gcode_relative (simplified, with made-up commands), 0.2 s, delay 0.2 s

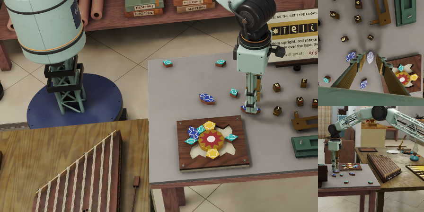R 792 -721 54, 0 -1 -100, -34 -94 1, 44. Camera 600 -1916 1257, -6 71 -70, 99 -2 -11

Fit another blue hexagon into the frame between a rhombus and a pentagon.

G91 G1 X0.3 Y0.4 Z-0.2
